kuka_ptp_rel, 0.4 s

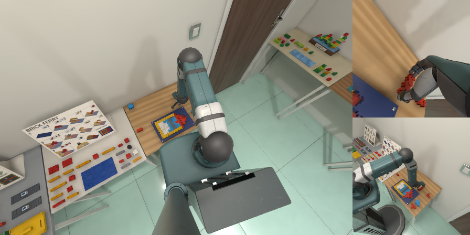R joints 2 72 105 -36 -17, 565 -10 58, 4 -17 -98, 98 20 1, 60, tips 17 7 125, 21 82 126, 4 81 126. Torso joints 825. Base. Camera -2 157 994, 40 -11 -91, -27 -96 0

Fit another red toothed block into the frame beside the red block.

PTP_REL {A1 -1.51, A2 -1.75, A3 15.82, A4 -13.73, A5 -1.13}
GRIP(45.1)
